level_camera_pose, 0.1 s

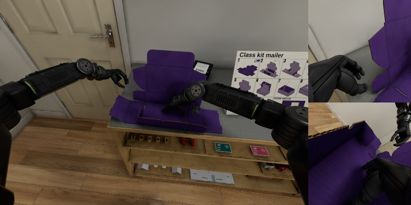R 94 520 435, 5 99 14, -98 2 20, 61, tips 13 -10 102, 13 91 103, 5 36 62, -8 33 56, -18 32 50. L -149 423 538, 53 85 -9, -39 14 -91, 18, tips 12 -24 105, 20 -55 105, 5 -54 106, -8 -34 55, -18 -33 50. Base. Head 6 46. Camera 531, 0 72 69, 100 0 0
R524630359505599514402502520061t500500500i500500500m500500500r500500500l500500500 L463606385553585491461514409018t500500500i500500500m500500500r500500500l500500500 B500500500 E500500

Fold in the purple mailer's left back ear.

R524633359503599513402500520046t503503501i503502499 L467616396556582490463514408008t500496500i500507500m500506500
